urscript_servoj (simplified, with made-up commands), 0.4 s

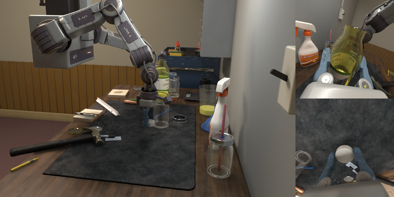R joints 121 -17 -17 97 -24 -23 -151, 417 -205 111, 1 0 -100, -23 -97 0, 41. L joints 72 37 78 99 -18 -10 72, 443 -35 251, 33 -94 0, -94 -33 0, 67. Torso joints 645. Base. Camera 570 -1164 483, -16 95 -28, 99 17 1
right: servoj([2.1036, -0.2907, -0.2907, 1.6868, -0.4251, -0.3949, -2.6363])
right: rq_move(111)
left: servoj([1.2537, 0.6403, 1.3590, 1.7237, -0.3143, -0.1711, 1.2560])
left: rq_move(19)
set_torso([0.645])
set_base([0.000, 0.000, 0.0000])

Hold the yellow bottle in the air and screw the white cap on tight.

right: servoj([2.4621, -0.2837, -0.1924, 1.7835, -0.4347, -0.6523, -2.7147])
right: rq_move(144)
left: servoj([1.2826, 0.5187, 1.3398, 1.6691, -0.2552, -0.3293, 1.2734])
left: rq_move(51)
set_base([0.000, 0.000, -0.0001])
